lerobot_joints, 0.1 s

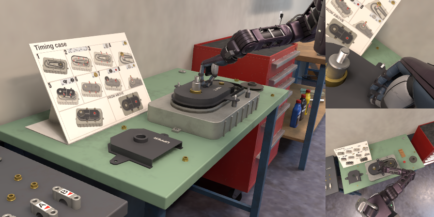R joints 4 66 -31 124 15 -62 79, 423 -290 122, 14 7 -99, 93 -35 10, 3, tips 12 30 104, 20 45 106, 5 46 106, -8 36 47, -18 35 43. Torso joints 821. Base. Camera 238 950 455, 25 -91 -33, -96 -28 7
{"j1.pos": 3.5, "j2.pos": 66.4, "j3.pos": -31.2, "j4.pos": 124.0, "j5.pos": 14.8, "j6.pos": -62.2, "j7.pos": 78.8, "grip.pos": 4, "thumb_x.pos": 12.1, "thumb_y.pos": 29.7, "thumb_z.pos": 103.9, "index_x.pos": 20.1, "index_y.pos": 44.6, "index_z.pos": 105.6, "middle_x.pos": 5.3, "middle_y.pos": 46.2, "middle_z.pos": 105.7, "ring_x.pos": -8.2, "ring_y.pos": 36.2, "ring_z.pos": 46.9, "little_x.pos": -18.5, "little_y.pos": 35.5, "little_z.pos": 42.6, "t1.pos": 821.2, "forward.pos": 0.0, "left.pos": 0.0, "turn_left.pos": 0.0}

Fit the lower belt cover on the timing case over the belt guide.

{"j1.pos": 3.4, "j2.pos": 66.3, "j3.pos": -31.2, "j4.pos": 123.7, "j5.pos": 14.6, "j6.pos": -61.8, "j7.pos": 78.9, "grip.pos": 0, "thumb_x.pos": 19.3, "thumb_y.pos": 62.5, "thumb_z.pos": 84.3, "index_x.pos": 14.1, "index_y.pos": 22.3, "index_z.pos": 91.7, "middle_x.pos": 3.9, "middle_y.pos": 30.0, "middle_z.pos": 95.7, "ring_x.pos": -8.3, "ring_y.pos": 36.3, "ring_z.pos": 46.7, "little_x.pos": -18.0, "little_y.pos": 34.6, "little_z.pos": 43.3, "t1.pos": 821.2, "forward.pos": 0.0, "left.pos": 0.0, "turn_left.pos": 0.0}
